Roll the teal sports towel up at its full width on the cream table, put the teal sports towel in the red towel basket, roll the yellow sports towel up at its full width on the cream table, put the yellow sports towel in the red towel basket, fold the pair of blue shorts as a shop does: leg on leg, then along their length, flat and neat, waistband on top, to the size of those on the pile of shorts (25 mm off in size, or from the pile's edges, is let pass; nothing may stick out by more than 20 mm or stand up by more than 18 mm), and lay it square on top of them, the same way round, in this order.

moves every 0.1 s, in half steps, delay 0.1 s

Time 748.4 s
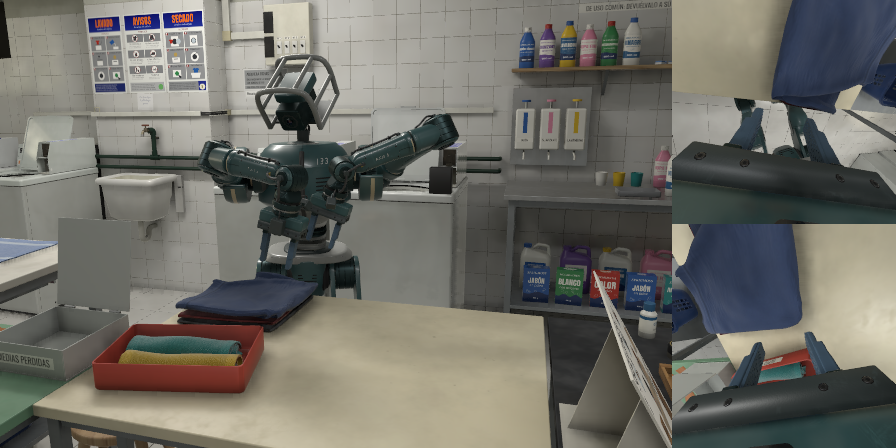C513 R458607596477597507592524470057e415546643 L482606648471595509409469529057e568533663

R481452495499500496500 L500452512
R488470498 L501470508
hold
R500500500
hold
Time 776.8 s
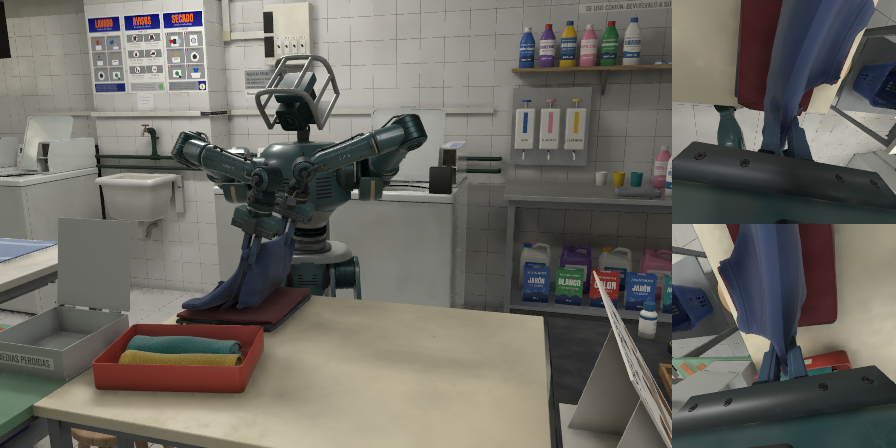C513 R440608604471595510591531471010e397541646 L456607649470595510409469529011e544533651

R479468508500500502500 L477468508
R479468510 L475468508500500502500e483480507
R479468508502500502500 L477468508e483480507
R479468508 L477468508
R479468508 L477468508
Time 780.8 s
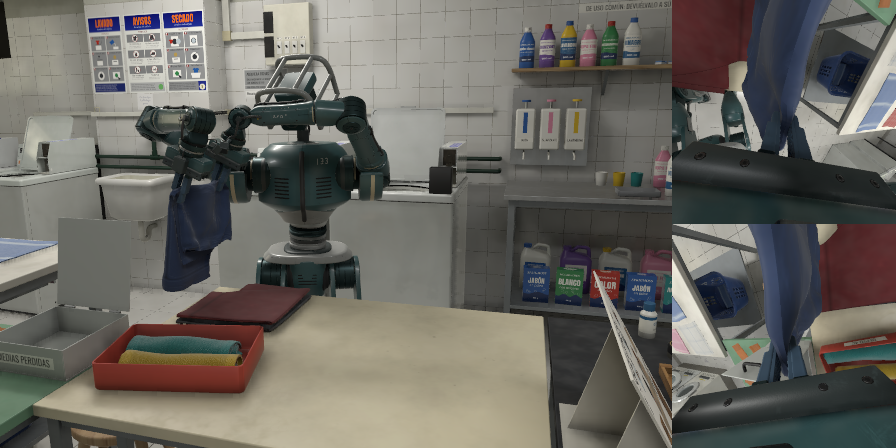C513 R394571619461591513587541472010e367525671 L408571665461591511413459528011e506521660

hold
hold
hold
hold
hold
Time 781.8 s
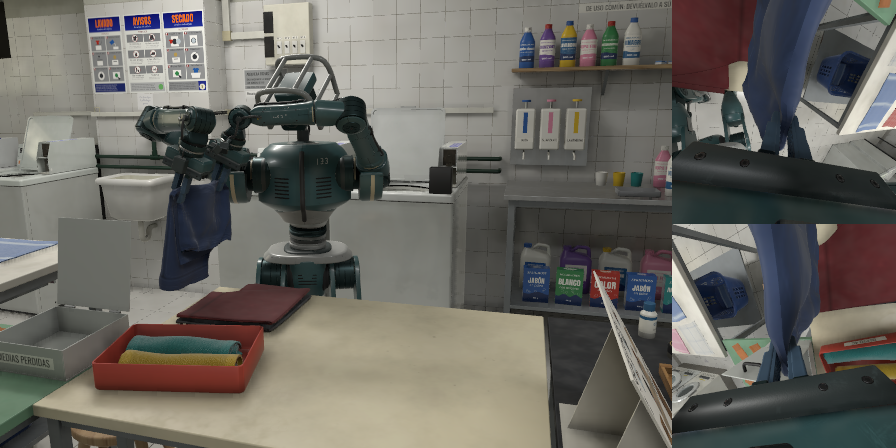C513 R394571619461591513587541472010e367525671 L408571665461591511413459528011e506521660

hold
hold
hold
hold
hold
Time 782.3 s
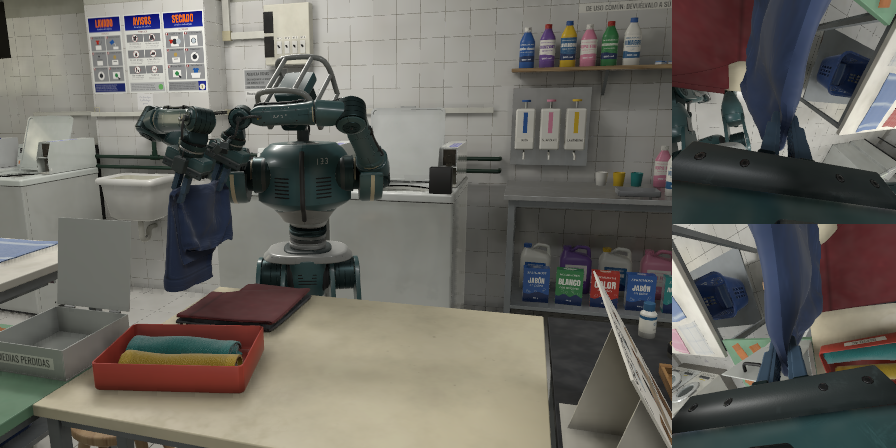C513 R394571619461591513587541472010e367525671 L408571665461591511413459528011e506521660

hold
hold
hold
hold
hold
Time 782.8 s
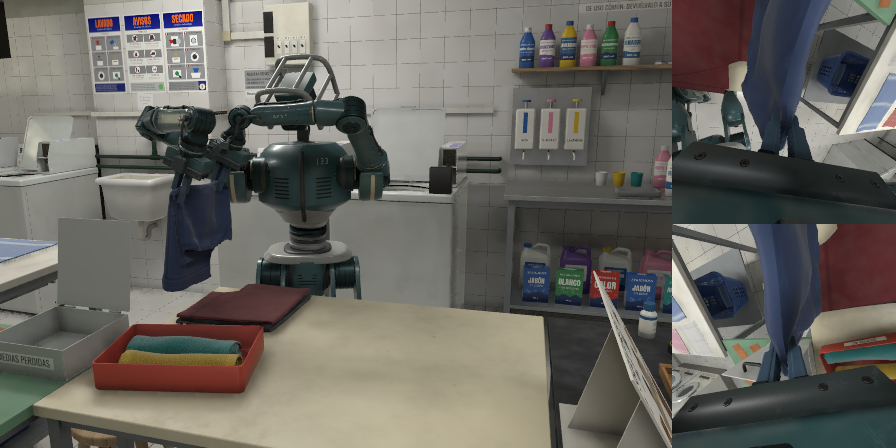C513 R394571619461591513587541472010e367525671 L408571665461591511413459528011e506521660

hold
hold
hold
hold
hold
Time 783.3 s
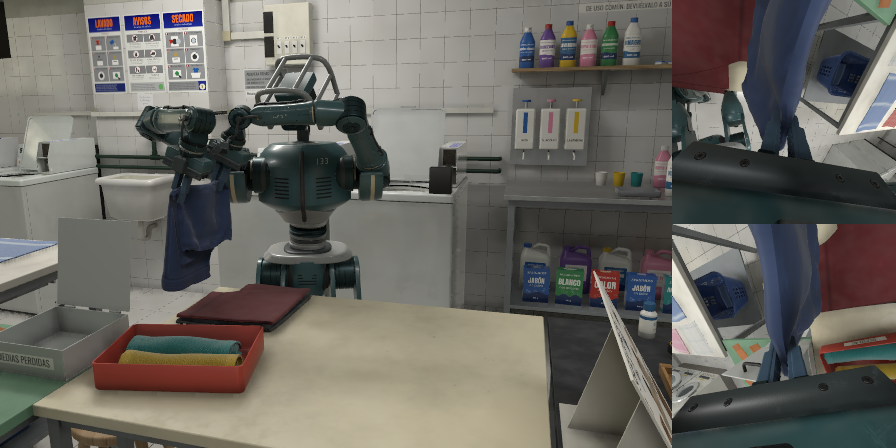C513 R394571619461591513587541472010e367525671 L408571665461591511413459528011e506521660

hold
R488504504501500504500 L486504502503500504500
R475510508501500508500 L475510506503500506500
R467514511504500510500 L469514509503500508500
R469514511504500510500 L467514510504500510500e486508498
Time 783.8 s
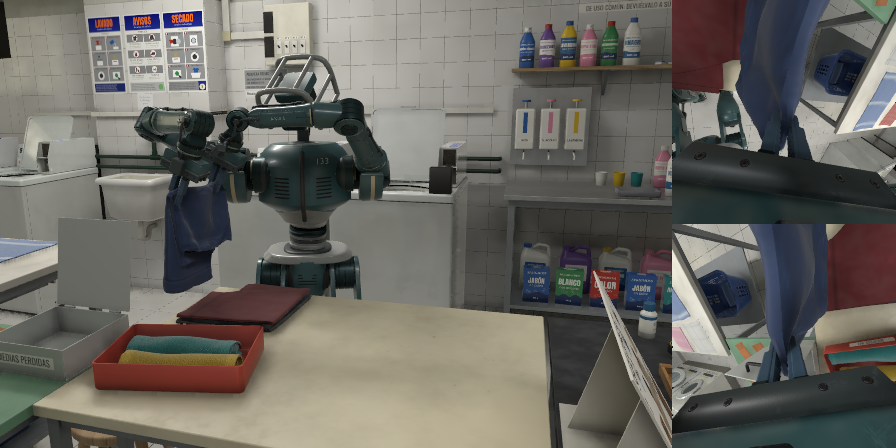C513 R391573620458590513586544473010e366525672 L405572666459590513414457527011e504522660

R471514509504500510500 L469514509504500512500
R471514509504500510500 L469514509504500510500
R469514509504500510500 L471514509504500510500
R469512511504500510500 L471512507504500510500
R469512511502500510500 L471514509504500510500
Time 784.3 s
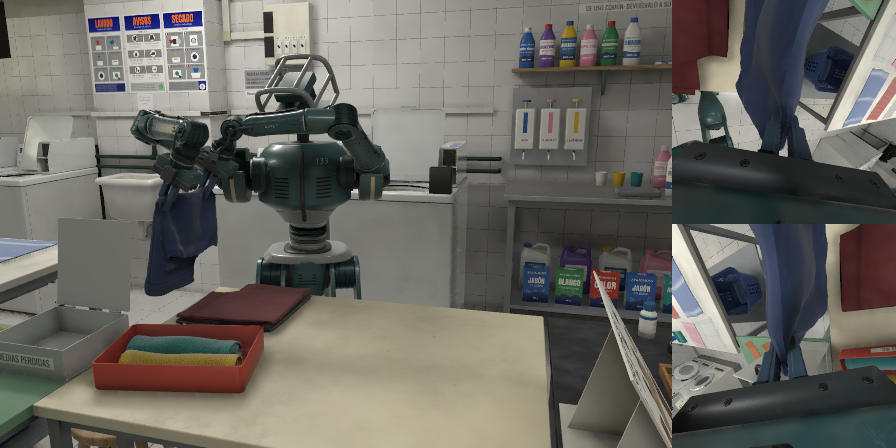C513 R382577623450585516581552474010e362528673 L396576668450585516419448526011e499526658

R473516509502500510500 L471514509504500510500
R483524505e494504503 L481522505
R494532503503500504500e498506498 L494532501
R500534500e499508494 L500538500500500502500
R502536500e499512492 L500536500
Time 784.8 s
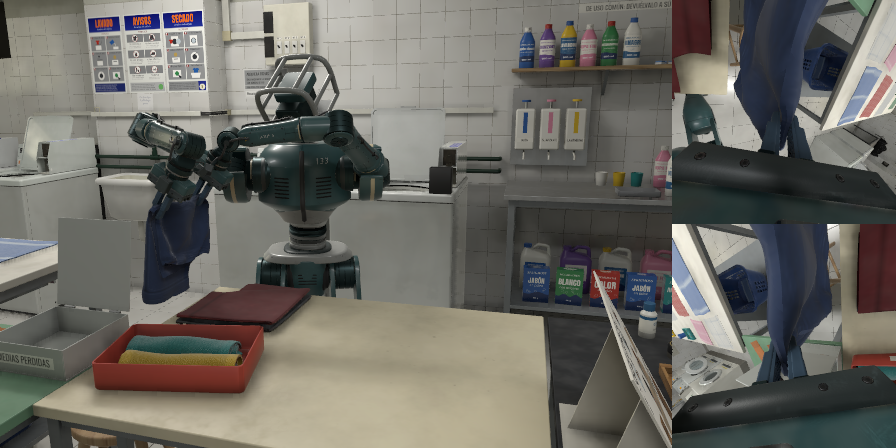C513 R378582624446582517578557475010e360529674 L392582669447583517421444525011e497529657

R500536500e499512492 L500536500
R500538500500500502500e499512492 L502536500
R500538500e499512492 L502538500500500502500
R504536499e502510489 L504536499
R513528496 L512530496
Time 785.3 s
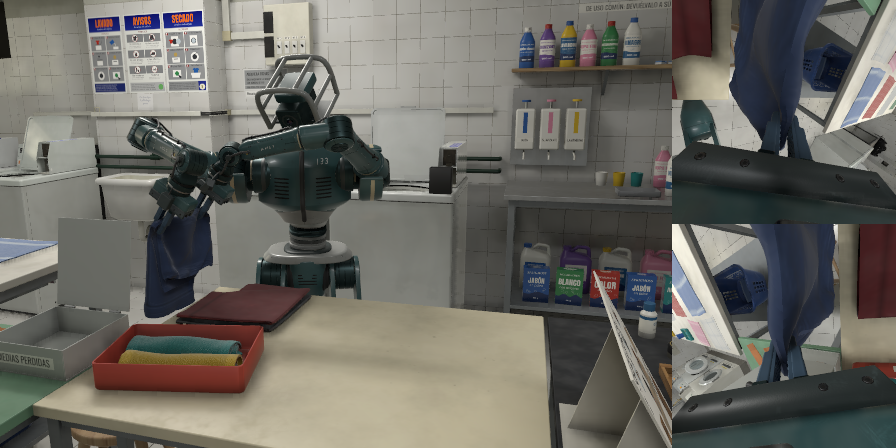C513 R378592624445582517578557475010e360532672 L392592669446582518422443525011e496533655

R525522492 L523522494
R533518490 L533520490e525496492
R533518490 L535518490
R531516491 L533518490500500498500
R531518489 L531518491
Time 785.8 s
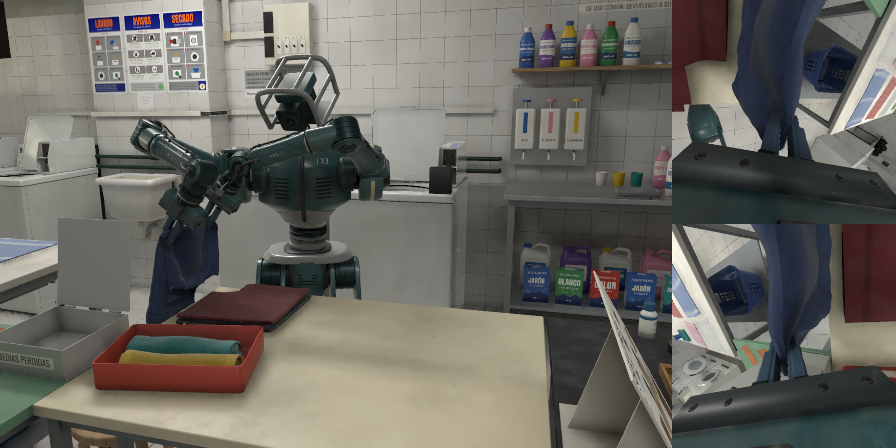C513 R385599622445582517578557475010e365534666 L400599667446582517421443525011e502533653

R533518489 L531520491
R533518490 L533520490
R533518490498500498500 L533520490
R531518491 L531518491
R531518489 L531518493500500498500
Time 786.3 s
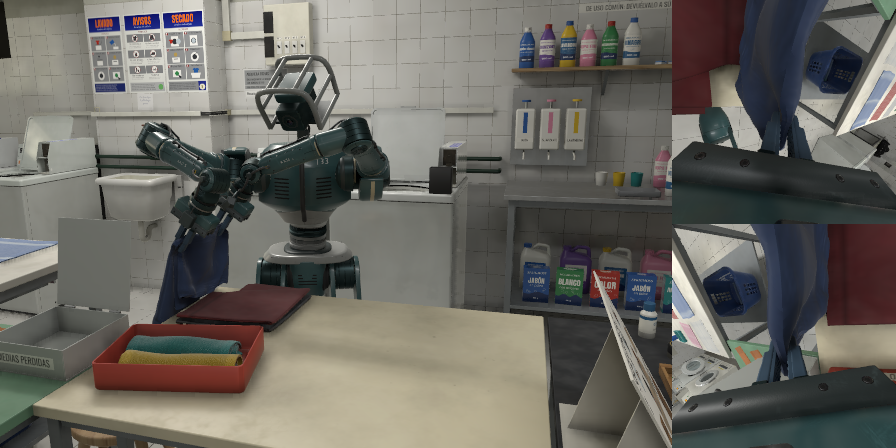C513 R393603619446583517579556475010e369535661 L407603665446583517421444525011e508534651

R531518489e527502479 L533518490
R533518490e527502481 L533520490
R531518491e527506481 L533520490
R531520489e525510482 L531520491
R531518489500500498500e525508482 L531518491
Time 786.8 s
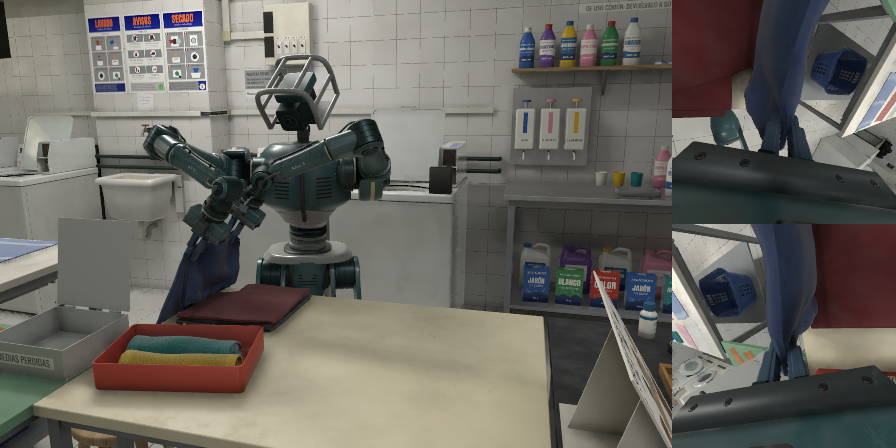C513 R401608617446583517579556475010e376537656 L416608662447583517421444525011e514535649

R533518490 L533520490500500498500
R533518490 L533520490
R533518490 L531518491e522500498
R531518489 L531518491
R531518489 L531518491500502498500
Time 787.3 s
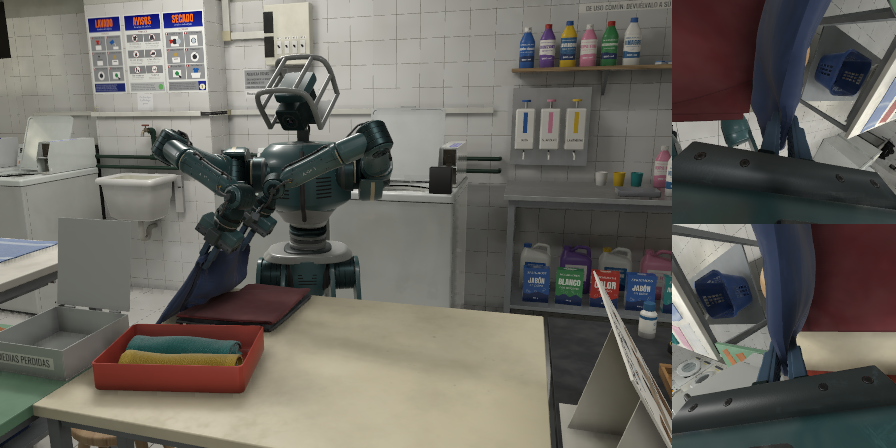C513 R410614614447583517579555475010e384540650 L425614659448583517420445525011e522536647

R531520489500500498500 L533520490
R533518490 L533520490
R531518491 L531518491
R531516491 L531518493500498498500
R529518491500500498500 L529518493
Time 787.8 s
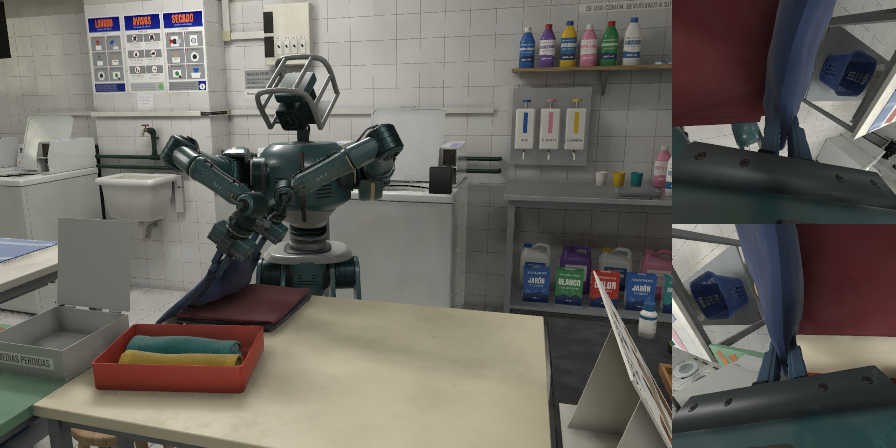C513 R418619612448584516580555475010e391545646 L433619657449584517420446525011e528539646

R527516491 L529518491500500498500
R527516491498500498500 L529518493
R529516491e529508491 L529516493500500498500
R529516491500500498500e529508491 L527516493
R529518491 L529518493500500498500
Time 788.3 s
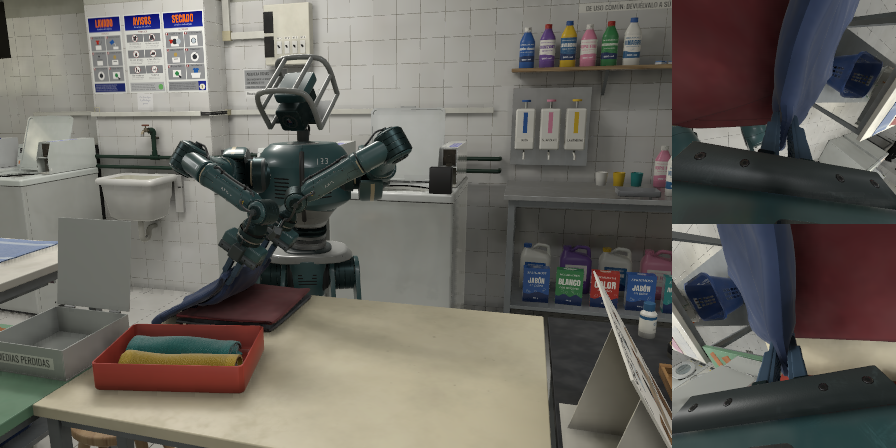C513 R425623610449584516580554474010e396547644 L439623655450585517419447525011e533540646

R529518491500500498500 L529518491
R529516491 L529518491500500498500
R529516491498500498500 L529516491e517500503
R529516491 L529516493500500498500e517500503
R527516493500500498500 L529516493498500498500
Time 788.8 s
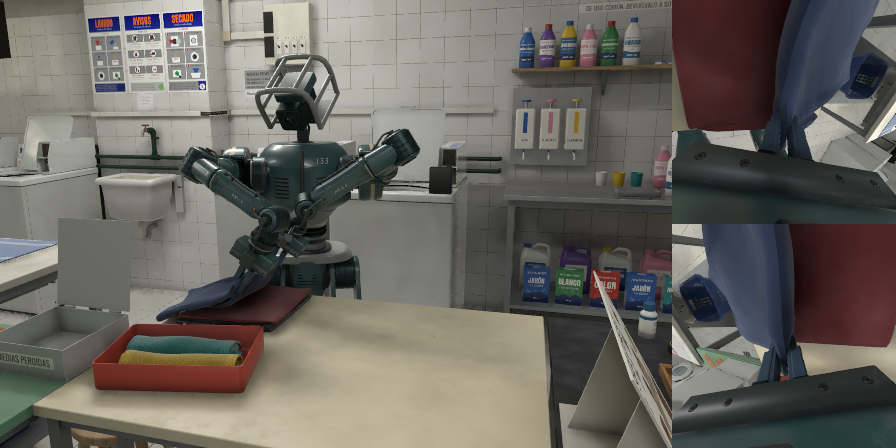C513 R432628608450585515581552474010e403551642 L447627653451585516418448526011e538542646

R529516493500500498500 L529518493
R527516491 L529518491500500498500
R529518491500500498500 L529516493
R527518491 L529516493500500498500
R529518491500500498500 L529518493500500498500
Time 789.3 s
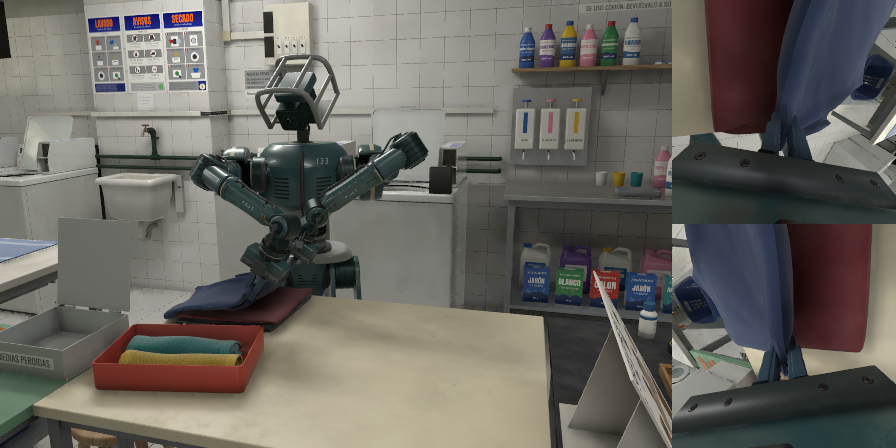C513 R440632606451586515582551474010e410556640 L454632651452586516418449526011e544544646

R527514491498500498500 L525516494500500498500
R517508495 L517510495500500498500
hold
R500500500
hold
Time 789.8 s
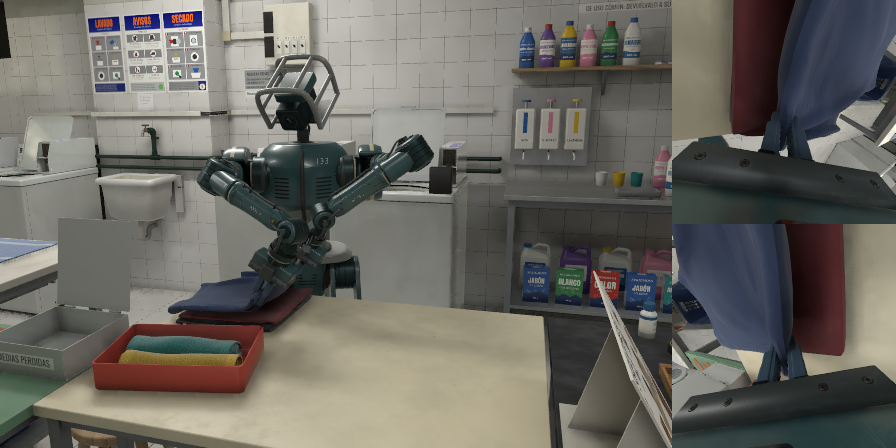C513 R444635605452587515582550473010e415559640 L459635650453587516417450526011e548546647

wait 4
R502500498
R506504497 L506504499
R512508496502500500500 L510506496
R515510493 L513510496
R515510493 L513510496
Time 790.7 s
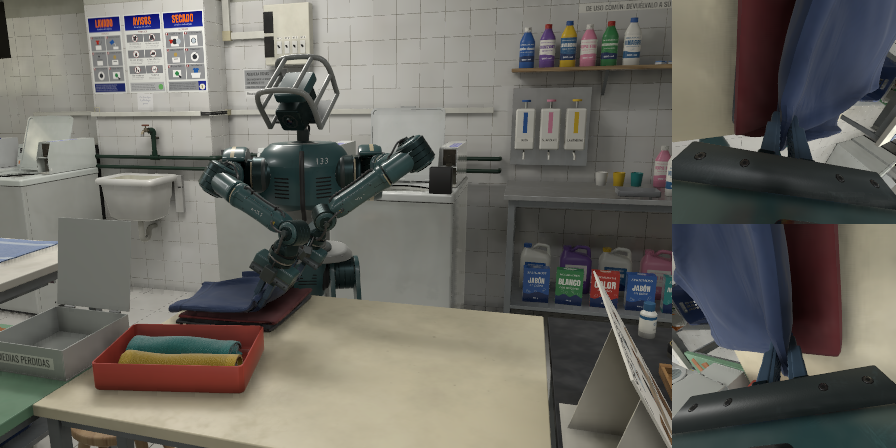C513 R446636604452586515582550474010e417561640 L460636649453587516417450526011e549547647

R515510495e519506503 L513510496
R515508495e523504502 L513508496
R515506493 L513506496
R513504494500500498500 L514504498
R513504496 L514504498
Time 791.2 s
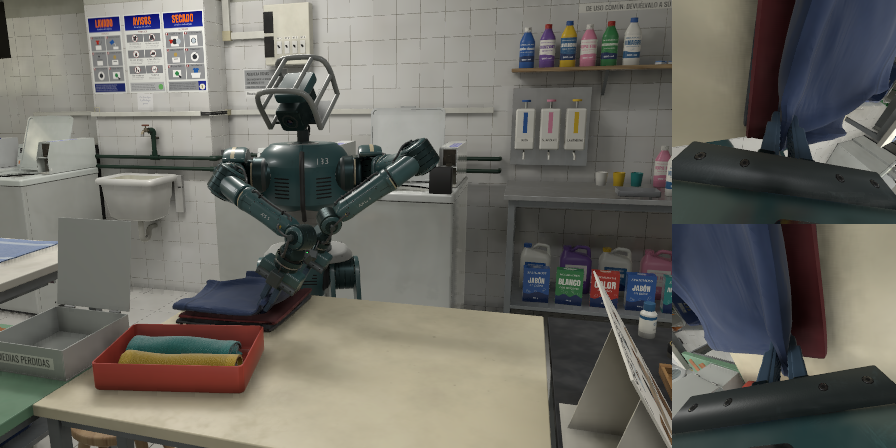C513 R449638602452586516582550474010e422563640 L463638648453587516417450526011e552549647

R513504496 L513504496
R515504495 L513502496
R513502496 L512502496
R508500497
hold
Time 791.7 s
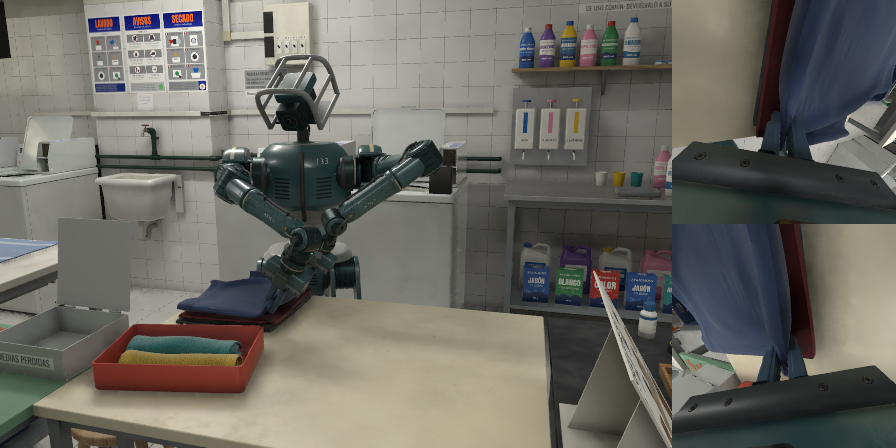C513 R453639601453587515583550474010e425565641 L466638647453587516417450526011e555550648

R502500500
hold
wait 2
R502500498500500500508 L504500499498500500507
R504500497500500498510 L506500497498500498510e494488501
R506500499500500498504 L508500497498500498504
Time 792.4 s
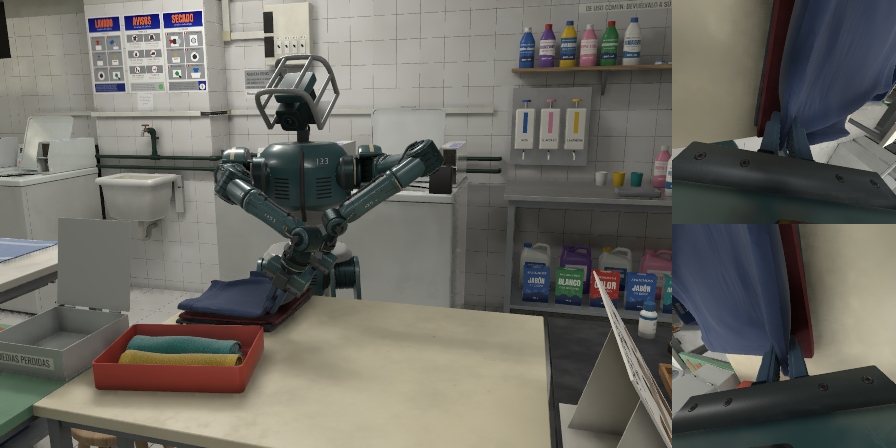C513 R453639601453587515583550474016e426566641 L467638647453587515417450527017e555550648

R504498499499500496504 L506498497499500496503
R506498499 L506498499
R506498497497500496514 L506498499499500496508
R508500499 L506500499497500496500
R506498497497500496507 L506498497497500496506
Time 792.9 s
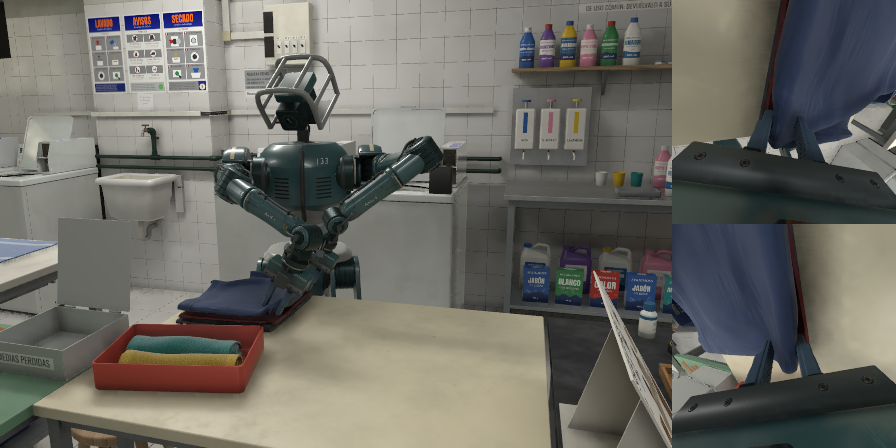C513 R455639601455588514584547473030e426565641 L468638647455588514416453527031e555547649

R508498497499500494500 L508498497499500496500
R508498497499500494506 L510498498499500496507
R508498499499500496500 L508500499499500496500
R508498497497500496506 L508500499499500494505
R508498497 L508498497
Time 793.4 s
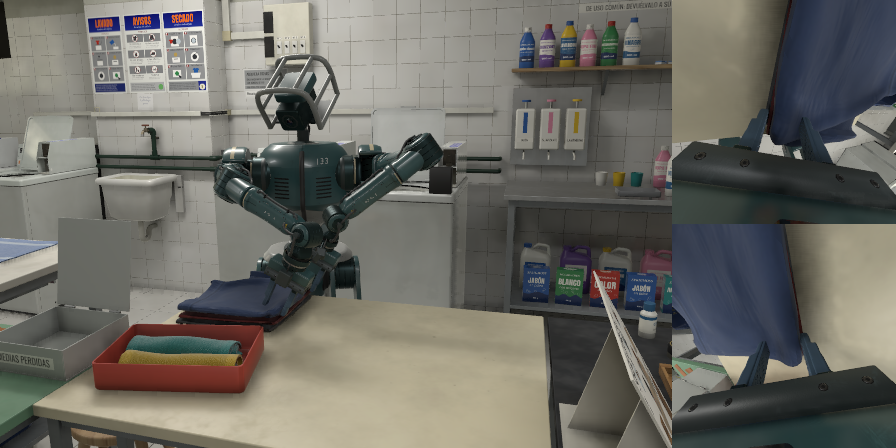C513 R457638600459590513586543473048e425565641 L470638646458590513414456527048e554546649

R508496497500500498505 L508496497498500498505
R510496498 L508496497
R510496498500500500505 L510496498500500500505
R508496499 L510496498
R508496497 L508496499
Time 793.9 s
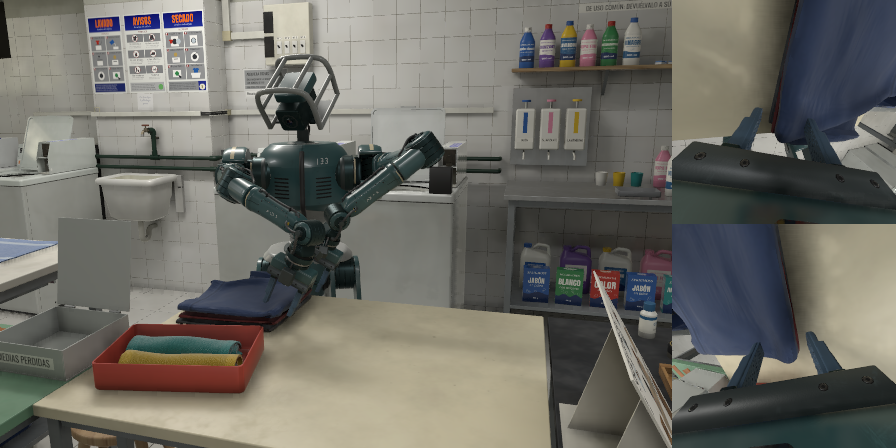C513 R459637600460591513586542473060e427565641 L473637645460591512414458528060e555544650

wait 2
R500500500
hold
R500496500500500500503 L500496498500500500503
R502482500500500498500 L500482498500500498500
R502468500499500494500 L502466498499500496505
